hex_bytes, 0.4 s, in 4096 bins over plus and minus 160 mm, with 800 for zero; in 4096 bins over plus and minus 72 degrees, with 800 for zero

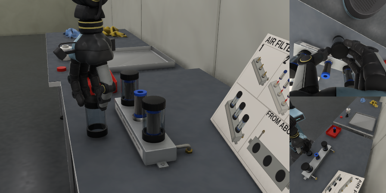R -131 309 792, 0 100 1, -63 0 77, 49, tips 0 -32 175, 30 25 176, 0 41 179, -30 26 177. Camera 425, 0 36 93, 100 0 0

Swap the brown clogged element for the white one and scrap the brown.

75F7C15F980380664EC688008008008008008008007EF7F38007F47F3
